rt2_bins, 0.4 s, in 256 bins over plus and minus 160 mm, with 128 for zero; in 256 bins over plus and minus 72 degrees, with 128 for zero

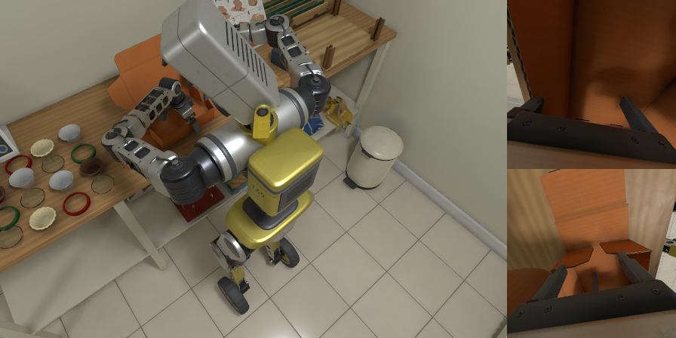R 515 -119 88, 0 11 -99, -100 -1 -1, 94. L 462 -26 16, -1 -21 -98, 100 -3 0, 110. Base. Camera -356 372 1007, 40 -37 -84, -66 -75 2

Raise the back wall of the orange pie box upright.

0 119 128 123 128 125 128 121 128 128 128 128 128 128 2 128 128 128
